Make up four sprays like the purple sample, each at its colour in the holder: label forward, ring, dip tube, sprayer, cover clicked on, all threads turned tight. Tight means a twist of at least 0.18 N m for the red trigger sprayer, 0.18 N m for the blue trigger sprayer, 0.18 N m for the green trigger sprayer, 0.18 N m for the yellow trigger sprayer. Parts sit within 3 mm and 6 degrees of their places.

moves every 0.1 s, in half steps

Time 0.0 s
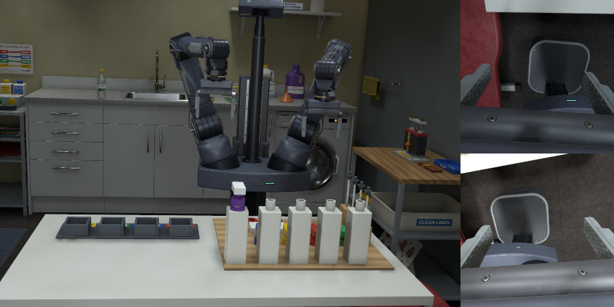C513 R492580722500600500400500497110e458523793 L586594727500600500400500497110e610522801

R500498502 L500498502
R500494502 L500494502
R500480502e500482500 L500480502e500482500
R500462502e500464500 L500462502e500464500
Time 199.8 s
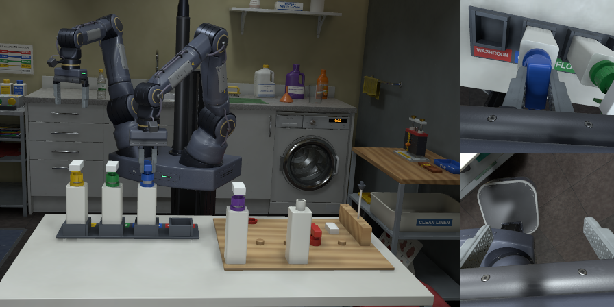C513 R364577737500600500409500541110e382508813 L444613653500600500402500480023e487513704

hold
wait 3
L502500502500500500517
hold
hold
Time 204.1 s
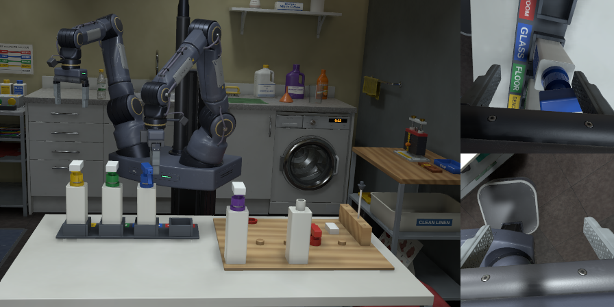C513 R364577737500600500409500541110e382508812 L447613658500600501520500402086e480509713

L450498484
L444498503
L449498522
L471498521500500500474
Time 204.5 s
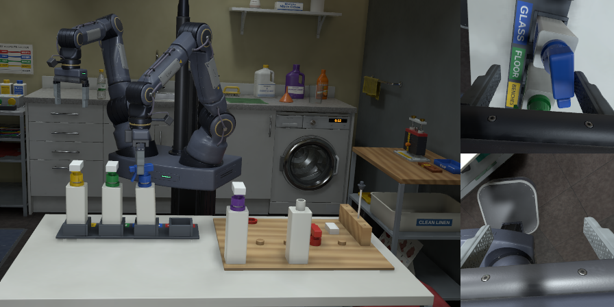C513 R364577737500600500409500541110e382508813 L436613657500600500520500402086e473512712

L515498495
L544500474500500500460
L549500471
L535498481
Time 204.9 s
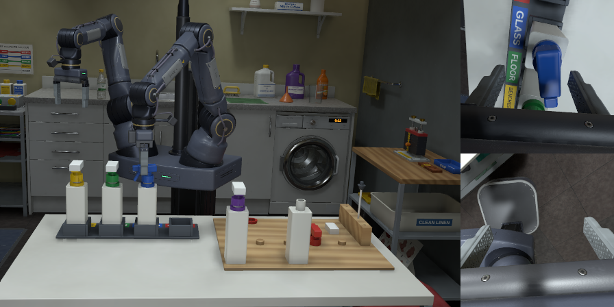C513 R364577737500600500409500541110e382508813 L440613655500600500520500402076e475512711

L518498491
hold
hold
hold
hold
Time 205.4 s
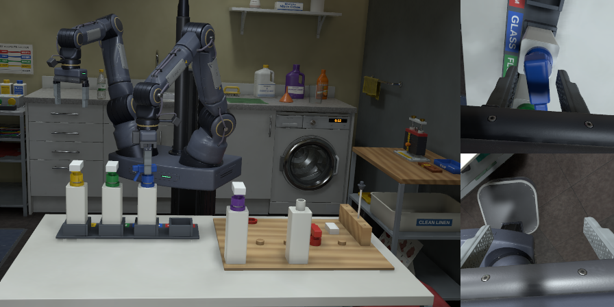C513 R364577737500600500409500541110e382508813 L444613653500600500520500402046e476512710

L502500502500500502460
L502500502500500502460
L502498500500500500460
hold
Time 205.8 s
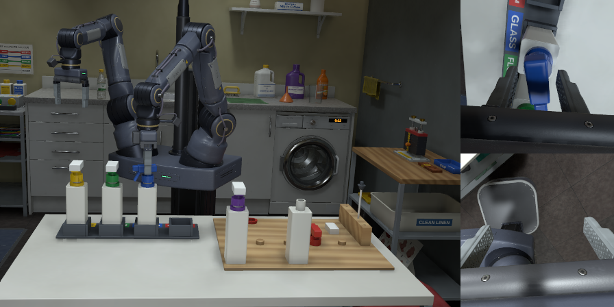C513 R364577737500600500409500541110e382508813 L444613653500600500520500402046e476512710

hold
L502498502500500500460
hold
hold
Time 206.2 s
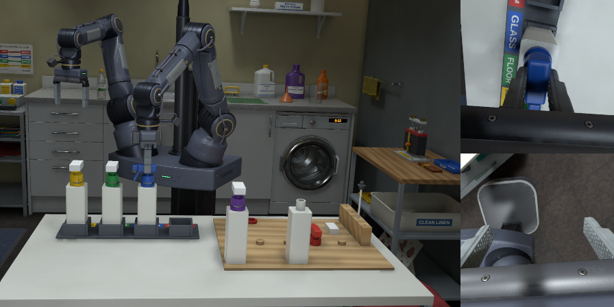C513 R364577737500600500409500541110e382508813 L444613653500600500520500402023e476512710

L502498502500520500500
L502498502500560500500
L502500502500590500500
L502498500500602500500
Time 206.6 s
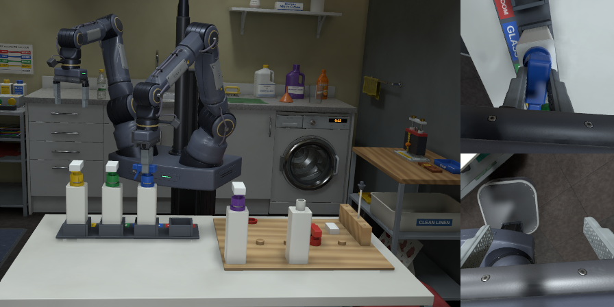C513 R364577737500600500409500541110e382508813 L443613653500600500472500404023e479512709

L502498500500604500500
L502498500500602500500
L502498500500604500500
L502498500500602502500
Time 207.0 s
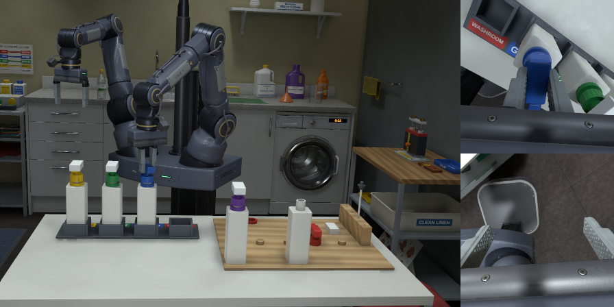C513 R364577737500600500409500541110e382508813 L444613653500600501413501451023e484513705

L502498500498590502500
L502498502498560500500
L500498502498532500500
L500498500500520500500
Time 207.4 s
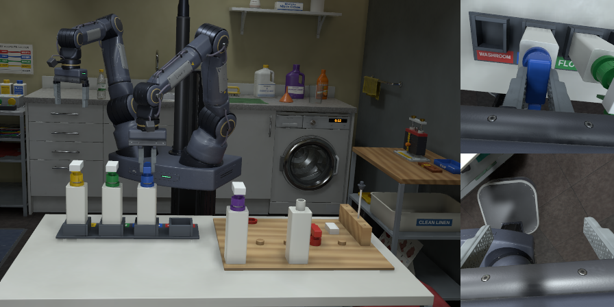C513 R364577737500600500409500541110e382508813 L444613653501600500401501487023e487513704

L500498500500512502500
hold
hold
L500498502498504500519
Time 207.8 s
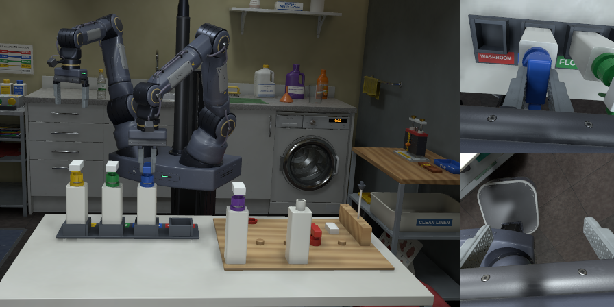C513 R364577737500600500409500541110e382508813 L444613653500600501400500491023e488513703

hold
L502498500500502502500
hold
hold
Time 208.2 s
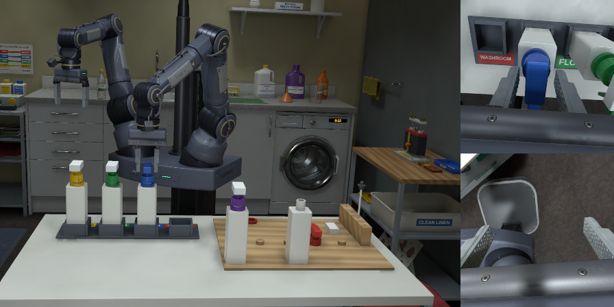C513 R364577737500600500409500541110e382508813 L444612653500600500400500492042e488513703

hold
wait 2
L502476502
L504456503500500500506
L509452504
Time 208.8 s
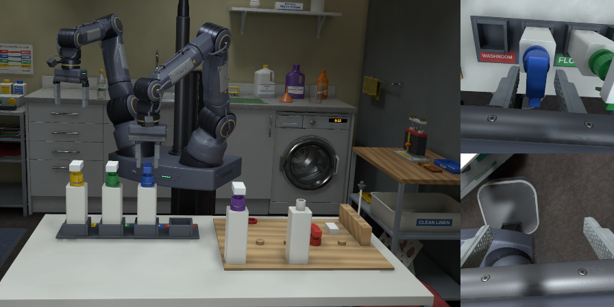C513 R364577737500600500409500541110e382508813 L444608653500600500400500493042e489512705

L522462504
L547476508
L577490512
L603500515
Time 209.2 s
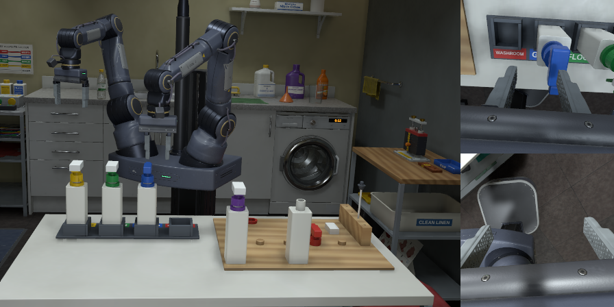C513 R364577737500600500409500541110e382508813 L454602654500600500400500493048e497510710

L619508518
L625520519
L623530519
L621540519500498498500
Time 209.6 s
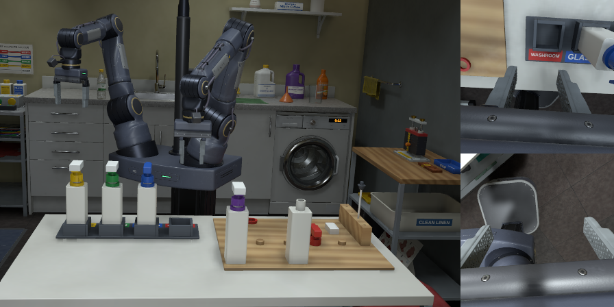C513 R364577737500600500409500541110e382508812 L480607658499600500400499493048e510508718

L619548518
L615554517
L615558517500498500500
L615558517
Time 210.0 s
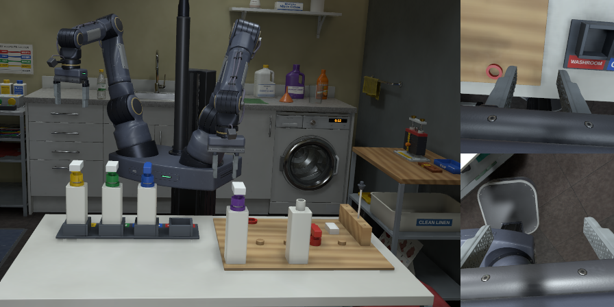C513 R364577737500600500409500541110e382508812 L506618661500600500400500491048e515508720

L617556518
L615552517
L619552518
L617552518498498498500
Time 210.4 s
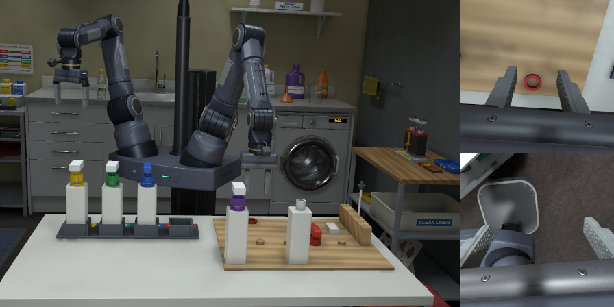C513 R364577737500600500409500541110e382508812 L531631665499600501400500491048e518512713

L615552517
L617552518
L611550517
L599546516
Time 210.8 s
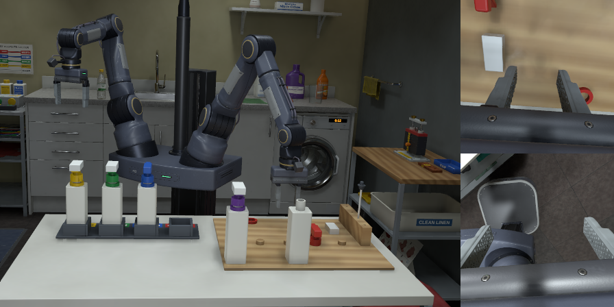C513 R364577737500600500409500541110e382508812 L556642669500600500401500490048e527520704

L583540513
L557526510
L539518508
L520508504
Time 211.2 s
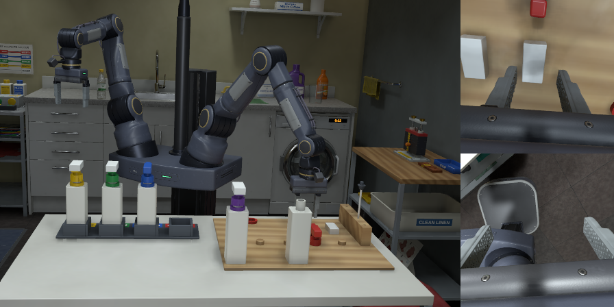C513 R364577737500600500409500541110e382508812 L570649671500600500400500490048e535527701

hold
hold
hold
hold
hold
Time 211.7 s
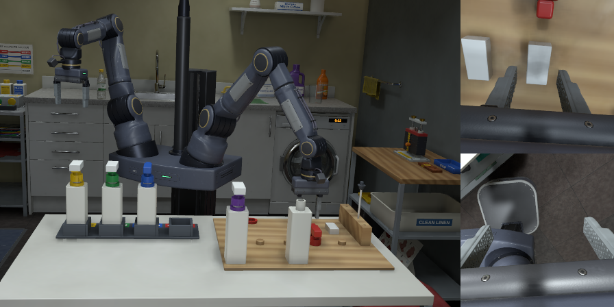C513 R364577737500600500409500541110e382508812 L571650671500600500401500490048e535528700

L495496503
hold
L498498502
hold
hold
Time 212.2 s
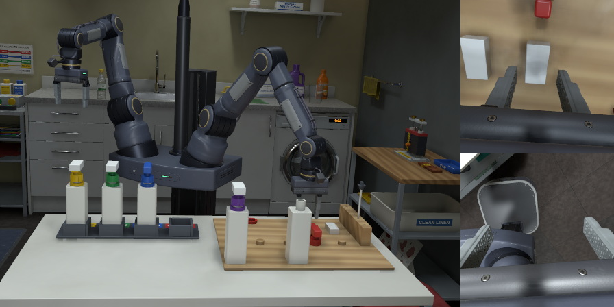C513 R364577737500600500409500541110e382508812 L571650671500600500401500490048e535528701

L500522502500500502500
L500542502
L502546502
L500534500500500500460
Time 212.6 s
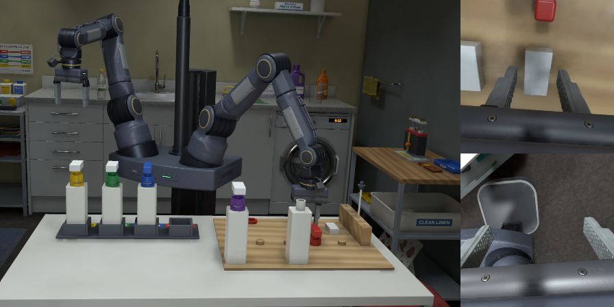C513 R364577737500600500409500541110e382508812 L571658671499600500401499490048e538532698

L500522502500500500460
L500514502500500500460
L500506502498500500461
hold
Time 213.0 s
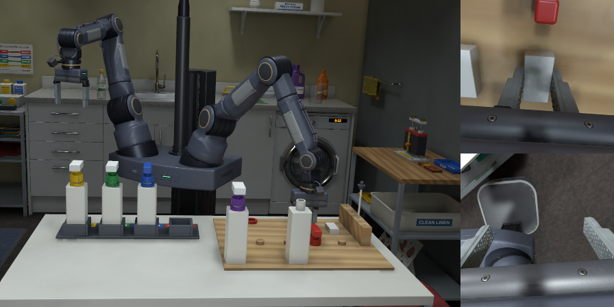C513 R364577737500600500409500541110e382508812 L571660671499600500401499490030e539535696

hold
hold
hold
L492486500
L480470500
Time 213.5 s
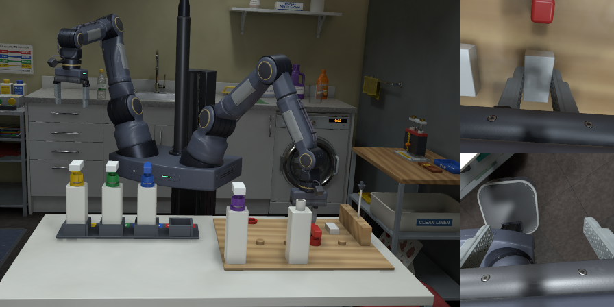C513 R364577737500600500409500541110e382508812 L570659671499600500401499490030e538534697

L456458495
L430456492
L406452489502500502500
L390446488501500506500
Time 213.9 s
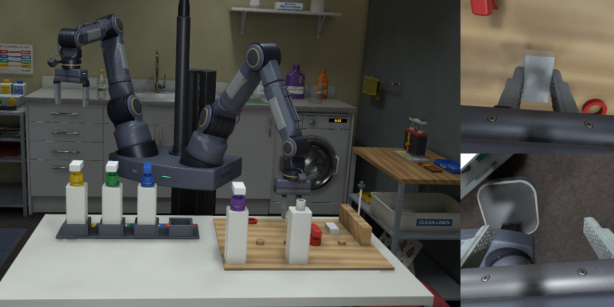C513 R364577737500600500409500541110e382508812 L553649668498600500401498490030e529525700

L382444486500502508500
L382444486500502510500
L381442484500500510500
L379442483500500512500
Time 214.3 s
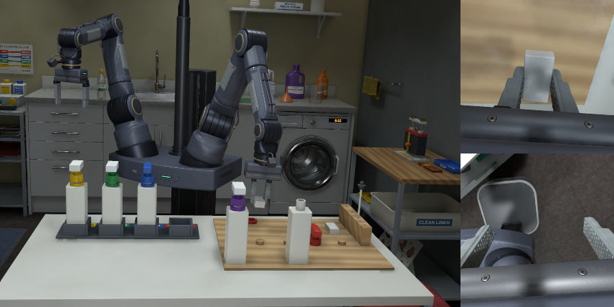C513 R364577737500600500409500541110e382508812 L527636664492600500401492491030e519515708

L382444486500500512500
L380442486497500514500
L380442486497502514500
L381442484500502512500
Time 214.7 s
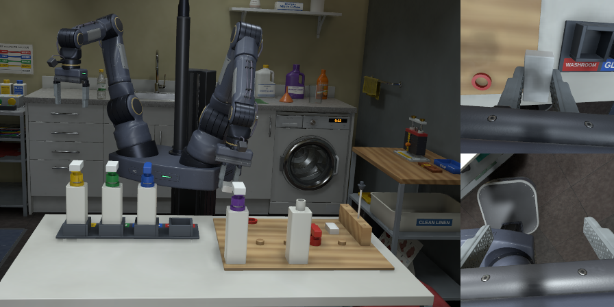C513 R364577737500600500409500541110e382508812 L501624661483599498402483492030e516510716

L383444484500500512500
L381442484500500512500
L383442484500500510500
L383442484498500508500
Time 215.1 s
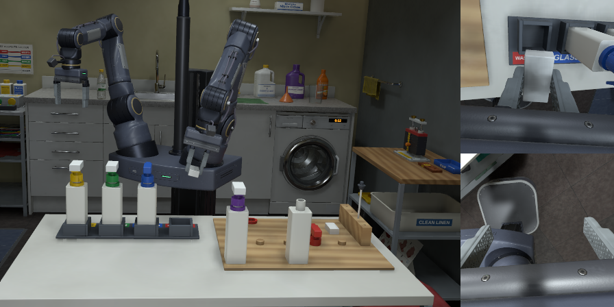C513 R364577737500600500409500541110e382508812 L475611657476597498403476491030e512509718

L387446485
L391450486499502504500
L400464488
L416478491500500502500
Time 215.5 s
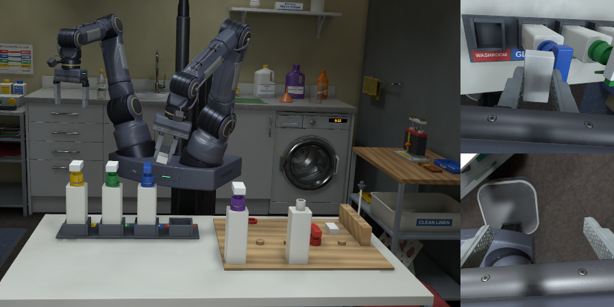C513 R364577737500600500409500541110e382508812 L452602654474597498404474492030e506509714

L440492494
L464500497
L484502499
hold
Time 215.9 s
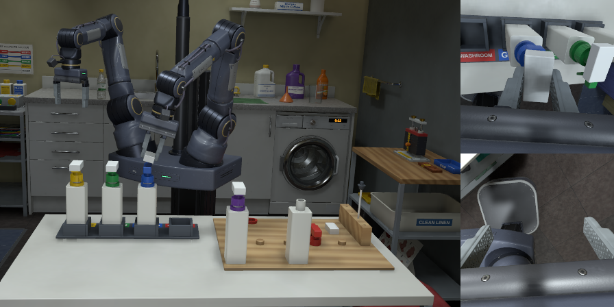C513 R364577737500600500409500541110e382508813 L445602653474596498404474492030e501510711

hold
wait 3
L504500501
hold
hold
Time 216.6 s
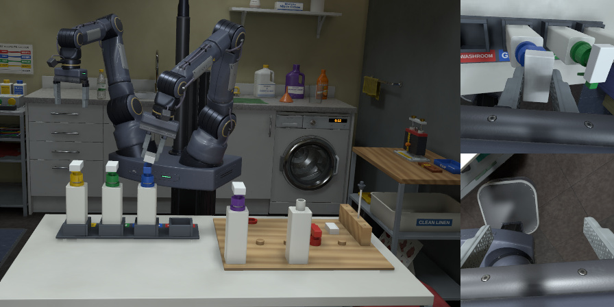C513 R364577737500600500409500541110e382508812 L445602652474596498404474492030e501510711

hold
L502502502
L502506502
L501508504
L501510504
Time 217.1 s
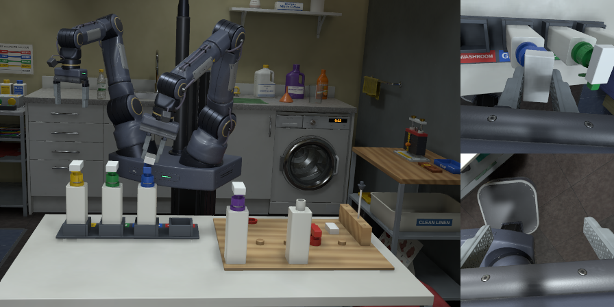C513 R364577737500600500409500541110e382508812 L445604653474596498404474492030e501510710

L502510502
L500510502
L496506501
L492500500500500498500
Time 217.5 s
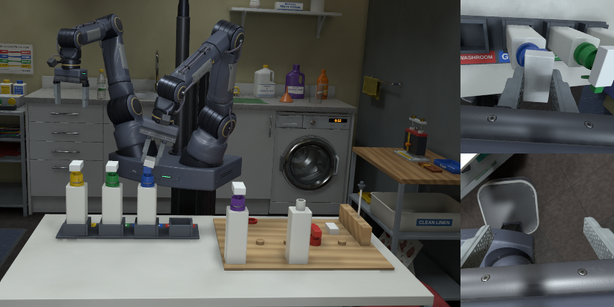C513 R364577737500600500409500541110e382508812 L445606653474596498404474492030e500510709

L492500500500500490500
L496502501500500478500
L498502502502500470500
L500504502502500468500
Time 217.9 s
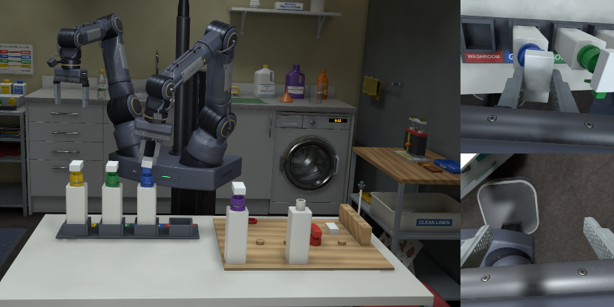C513 R364577737500600500409500541110e382508812 L443606652488599499401488492030e493511708

L502506502501500474500
L503508505
L505508505
L505508505
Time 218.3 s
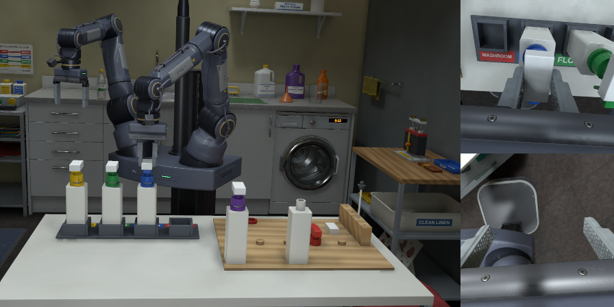C513 R364577737500600500409500541110e382508813 L444608653499600500400499492030e488512706

L504510503
L502512502
L500510502
L501512504
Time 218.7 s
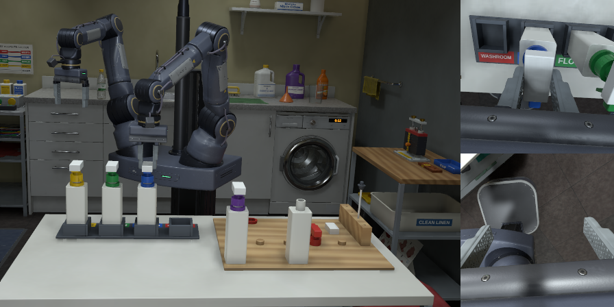C513 R364577737500600500409500541110e382508813 L444610653499600499400499492030e488512706

L501516504
L501520504
L502524502
L502530502
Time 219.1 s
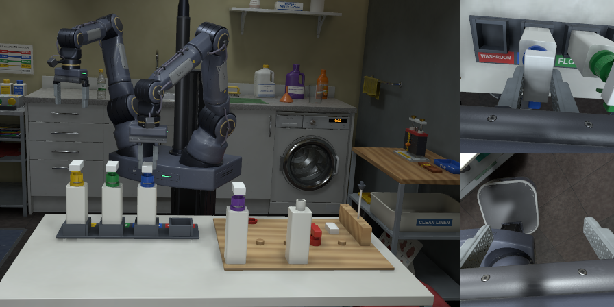C513 R364577737500600500409500541110e382508812 L444610653499600499400499492030e487512705

L501534504
hold
L500500498
hold
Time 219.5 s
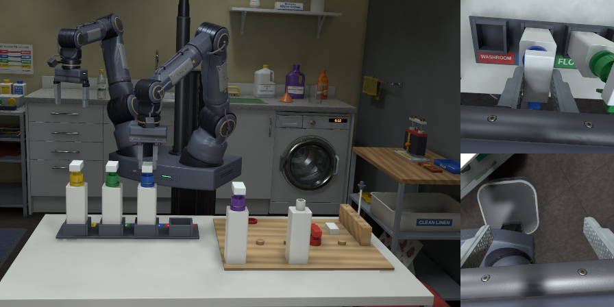C513 R364577737500600500409500541110e382508812 L444610653499600499400499492030e487512705

hold
hold
hold
hold
hold
